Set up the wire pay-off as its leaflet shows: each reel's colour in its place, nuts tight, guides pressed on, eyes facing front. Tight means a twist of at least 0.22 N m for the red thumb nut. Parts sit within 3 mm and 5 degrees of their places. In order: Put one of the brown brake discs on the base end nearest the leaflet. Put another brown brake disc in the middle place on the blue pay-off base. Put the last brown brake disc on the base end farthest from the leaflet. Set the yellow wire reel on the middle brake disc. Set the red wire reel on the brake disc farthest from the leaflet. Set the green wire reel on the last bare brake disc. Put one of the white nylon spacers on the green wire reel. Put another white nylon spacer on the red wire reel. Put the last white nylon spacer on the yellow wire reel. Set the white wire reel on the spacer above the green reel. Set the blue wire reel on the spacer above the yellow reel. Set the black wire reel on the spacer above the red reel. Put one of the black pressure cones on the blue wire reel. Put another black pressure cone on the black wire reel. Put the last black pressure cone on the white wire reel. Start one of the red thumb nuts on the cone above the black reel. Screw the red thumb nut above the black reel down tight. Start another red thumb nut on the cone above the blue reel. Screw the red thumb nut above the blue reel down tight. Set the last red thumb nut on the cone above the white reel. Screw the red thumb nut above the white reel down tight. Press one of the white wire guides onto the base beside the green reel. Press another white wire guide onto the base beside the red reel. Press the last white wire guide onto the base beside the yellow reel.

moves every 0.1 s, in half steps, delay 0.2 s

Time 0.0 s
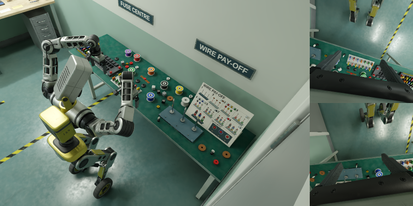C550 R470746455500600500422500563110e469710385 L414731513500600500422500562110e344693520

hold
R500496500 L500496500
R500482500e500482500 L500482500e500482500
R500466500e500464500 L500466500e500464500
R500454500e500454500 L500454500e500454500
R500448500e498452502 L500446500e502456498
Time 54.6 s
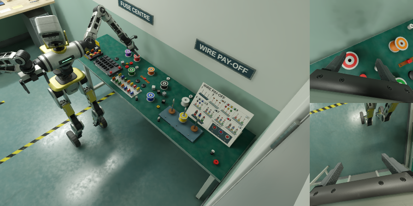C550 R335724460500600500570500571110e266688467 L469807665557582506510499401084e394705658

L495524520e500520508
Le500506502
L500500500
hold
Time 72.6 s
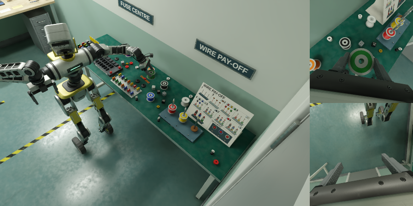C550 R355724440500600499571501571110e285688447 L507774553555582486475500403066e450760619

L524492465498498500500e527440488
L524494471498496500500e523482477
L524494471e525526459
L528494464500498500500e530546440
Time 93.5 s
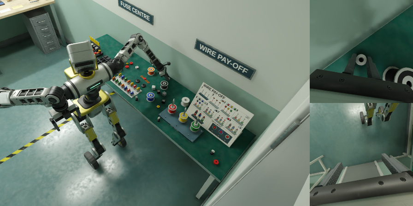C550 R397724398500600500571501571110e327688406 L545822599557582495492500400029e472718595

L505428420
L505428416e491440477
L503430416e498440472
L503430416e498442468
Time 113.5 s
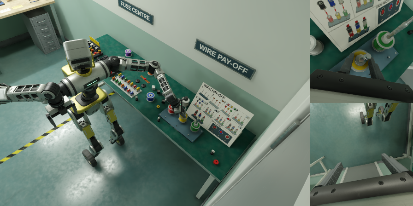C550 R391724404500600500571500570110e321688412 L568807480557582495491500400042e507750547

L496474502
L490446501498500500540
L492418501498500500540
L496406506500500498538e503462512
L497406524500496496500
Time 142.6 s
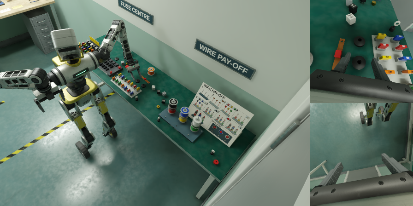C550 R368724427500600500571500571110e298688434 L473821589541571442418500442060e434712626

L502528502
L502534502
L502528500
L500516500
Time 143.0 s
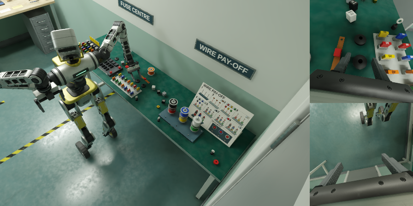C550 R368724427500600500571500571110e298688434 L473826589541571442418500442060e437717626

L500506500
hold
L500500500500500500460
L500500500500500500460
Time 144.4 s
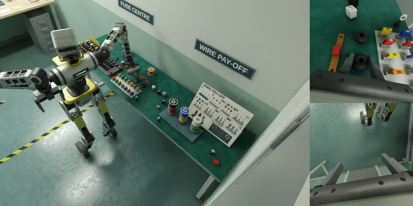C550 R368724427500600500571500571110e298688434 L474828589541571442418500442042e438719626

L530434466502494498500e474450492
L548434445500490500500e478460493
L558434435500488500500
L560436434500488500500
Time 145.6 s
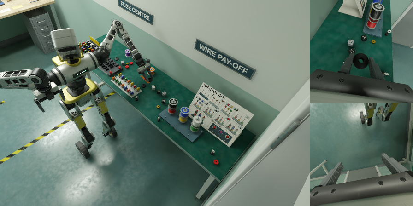C550 R368724427500600500571500571110e298687434 L505788553553571453433500425042e433719628

L564452430500486498500
L567458428500486498500
L569466424500486500500
L571476420500486500500
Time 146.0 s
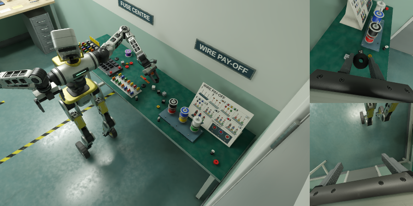C550 R368724427500600500571500571110e298688434 L518778537557571459441501419042e451728622

L571484420500486498500
L571492420500484498500
L571500420500484500500
L571508420500484500500
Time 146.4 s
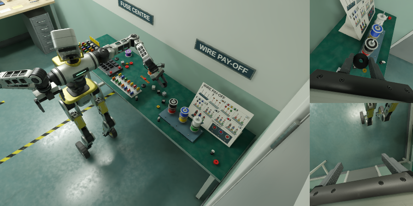C550 R368724427500600500571500571110e298688434 L534774520561571465450500413042e470737605

L571512420500486498500
L571514420500486498500e545518395
L571516420500486498500
L573514420500486498500
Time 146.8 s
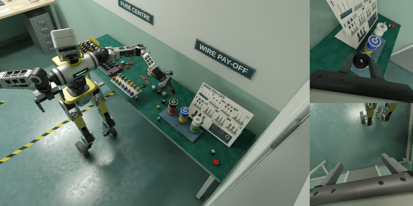C550 R368724427500600499571500571110e298688434 L549776503565571472460500408042e482743582

L571516422500486498500
L569514426500486498500
L556512439500488498500
L541508456500492498500
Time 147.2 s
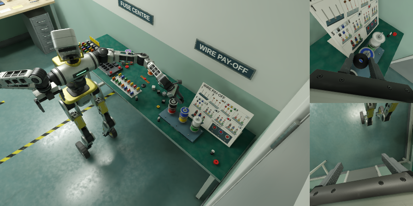C550 R368724427500600499571501571110e298688434 L563779485567571479471500404042e485745556

L523504479
hold
hold
hold
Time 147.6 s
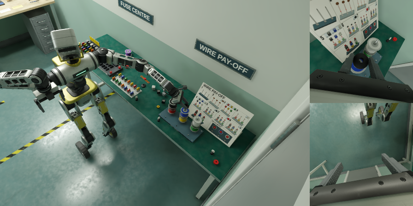C550 R368724427500600500571500571110e298688434 L569780479568571482474500403042e484744544

hold
hold
L500516500
L502530500
L502538500
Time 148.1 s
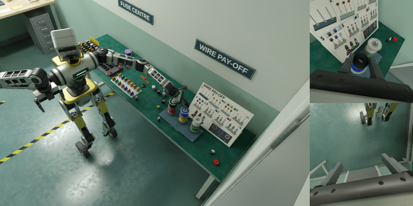C550 R368724427500600500571500571110e298688434 L569781480568571482474500403042e484745544

L500536500
L498534500
L500530500502500500514
L500518500
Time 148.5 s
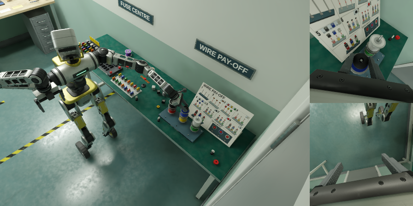C550 R368724427500600500571500571110e298688434 L569789480568571482474500403042e483748544

hold
hold
hold
hold
hold
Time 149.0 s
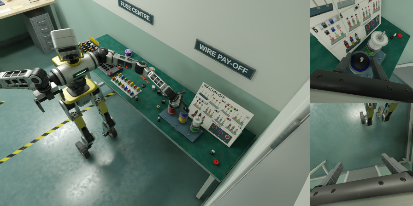C550 R368724427500600500571500571110e298688434 L569791480568571482474501403056e483749543

L490474503498498502500
L475452510498496502504
L450446529500490504500
L429456548502484506500
L418464561501480508500
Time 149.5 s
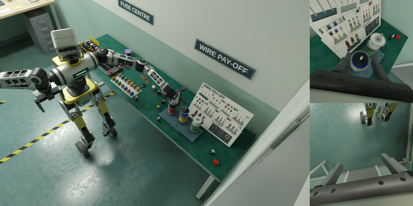C550 R368724427500600500571500571110e298688434 L563784482568572484478500403060e485747550

L416476567501478510500
L415488573501478510500
L419500575501478510500
L423514579501476510500
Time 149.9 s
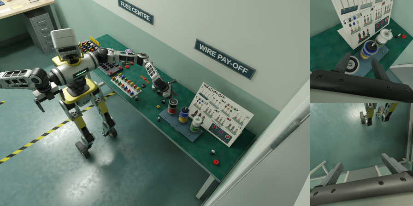C550 R368724427500600500571500571110e298688434 L543777499565576496495499400060e485745567

L427524582499476512500e486492565
L433534584499478510500
L437544584499480510500
L439552582499480510500
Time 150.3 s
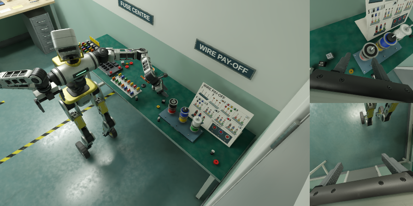C550 R368724427500600500571500571110e298688434 L528783516560580506511499401060e482744582

L443552581499480510500
L445554581499480510500
L445554581499480510500
L445554581500480508500
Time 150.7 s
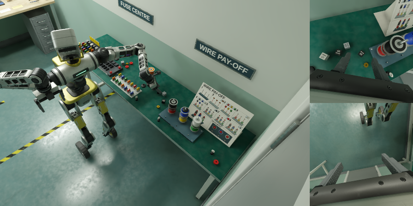C550 R368724427500600500571500571110e298688434 L518793531554583512524499403060e476743596

L445554581498480508500
L445552581498480508500
L443552581498480508500
L443552579498480508500
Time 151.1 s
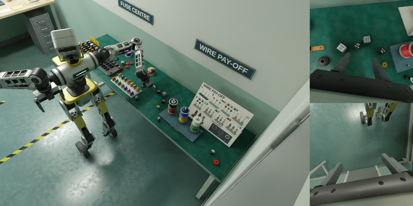C550 R368724427500600500571500571110e298688434 L505805551546587519539500408060e468738607

L445552579496480508500
L445550579496482508500
L447548577498482508500
L456540561498486506500e475480516
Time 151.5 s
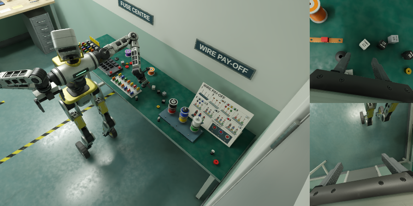C550 R368724427500600500571500571110e298688434 L494815566539589522551499414060e460730615

L469530542498490504500e481492513
L485514521498494502500e492496503
Le498498500
hold
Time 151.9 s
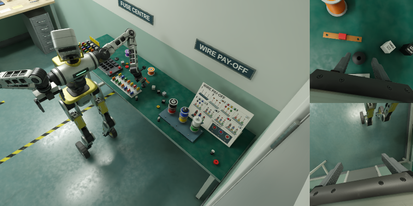C550 R368724427500600500571500571110e298688434 L487822576534591524558500418060e456727618

hold
L502516502
L504530502
L504536502502502500500
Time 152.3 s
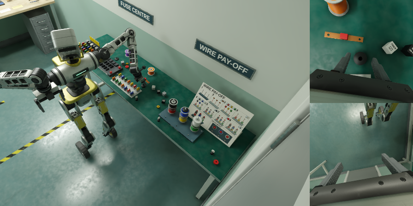C550 R368724427500600500571500571110e298688434 L487823576534591524558500418060e456727618

L502530500
L498518500
hold
L500500500
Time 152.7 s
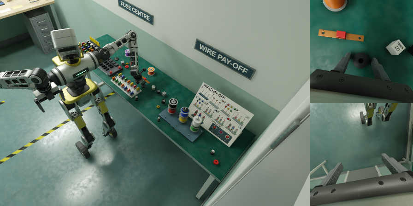C550 R368724427500600500571500571110e298688434 L488829577534591524557500418060e460730615

L500498500500498500460
L500500500500498500460
L500500500500500500460
L500500500500502500490
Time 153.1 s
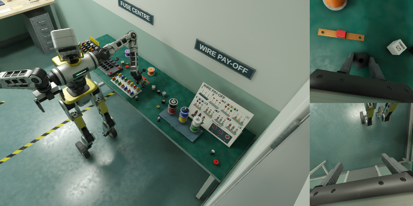C550 R368724427500600500571500571110e298688434 L488829577534591525558500418042e460730615

L500500500500500500490
L500500500500500500490
hold
hold
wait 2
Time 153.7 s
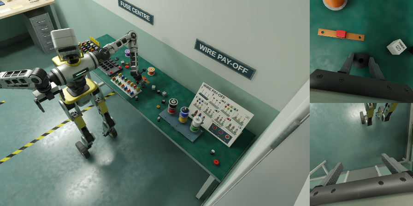C550 R368724427500600500571500571110e298688434 L488829577534591525557500418042e460730615

L504474494
L513448485498500500500
L532440462
L550444439
L561448428
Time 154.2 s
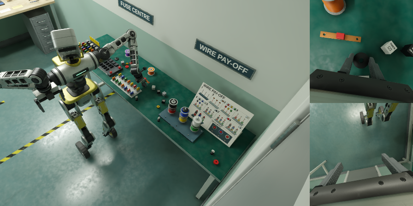C550 R368724427500600500571500571110e298688434 L491820573535591524557499418042e458728617

L561448426
L561448426
L561450424
L563450424
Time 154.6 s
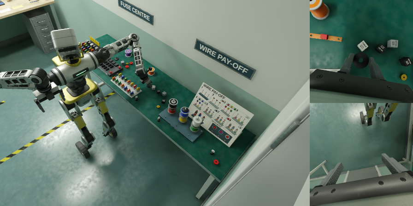C550 R368724427500600500571500571110e298688434 L505808555534591524557500418042e466736609

L561450426
L561448426
L561448426e543516423
L563450426
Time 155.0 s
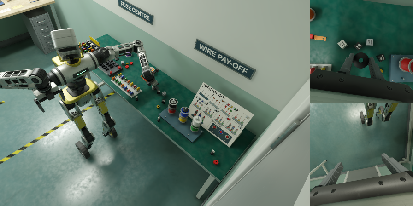C550 R368724427500600500571500571110e298688434 L517798540534591524557500418042e476743596

L563450426
L561450426
L561448426500500498500
L561448426
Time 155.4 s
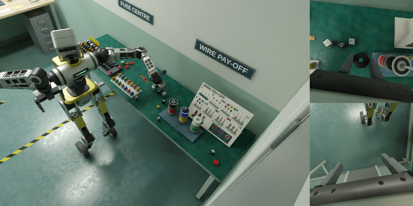C550 R368724427500600500571500571110e298688434 L530787524534591524557500418042e483744577

L561450426
L563460426
L559474430
L539506452
